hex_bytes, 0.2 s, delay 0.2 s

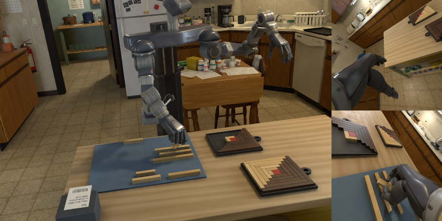R 3 637 1159, 2 100 4, 76 1 -65, 4, tips 18 32 107, 18 59 108, 7 44 66, -10 41 59, -22 40 53. L 567 412 1611, 0 100 0, -42 0 91, 96, tips 15 12 123, 21 -106 124, 4 -106 125, -13 -107 122, -28 -104 102. Base. Camera 696, -3 38 92, 100 8 0

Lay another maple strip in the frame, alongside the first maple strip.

9DF9B682B8107FF568FE5800800800800800800800800800800800800800800800800800800800800800000800800800800800800800800800800800800800800800800800800
